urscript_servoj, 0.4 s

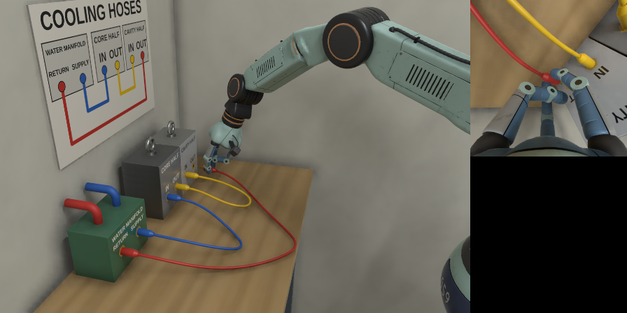R joints 39 58 60 26 39 -49, 579 -429 55, 37 -4 -93, 92 -11 37, 17, tips 0 23 116, 14 4 150, -12 2 149. Torso joints 280. Base. Camera 401 604 565, 10 -90 -41, -99 -11 0
servoj([0.6855, 1.0209, 1.0499, 0.4479, 0.6857, -0.8602])
rq_move(224)
set_thumb([0.000, 0.023, 0.116])
set_index([0.014, 0.004, 0.150])
set_middle([-0.012, 0.002, 0.149])
set_torso([0.280])
set_base([0.000, 0.000, 0.0000])

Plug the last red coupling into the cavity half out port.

servoj([0.6760, 1.0328, 1.0129, 0.4313, 0.7042, -0.8302])
rq_move(250)
set_index([-0.001, 0.001, 0.144])
set_middle([0.001, 0.001, 0.144])
set_base([0.000, 0.000, 0.0001])
